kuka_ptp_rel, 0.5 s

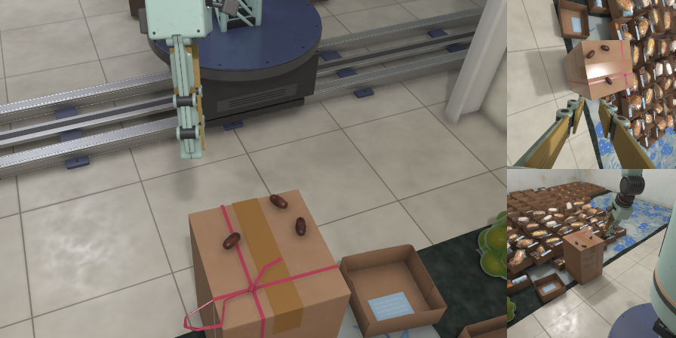R joints 32 77 124 -11 -48 -89, 616 -308 426, 44 -10 -89, 82 -37 45, 36. Torso joints 55. Camera 1204 -461 977, -64 29 -72, 38 92 3

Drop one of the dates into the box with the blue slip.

PTP_REL {A1 -3.13, A2 0.06, A3 -3.31, A4 -3.68, A5 7.05, A6 25.40}
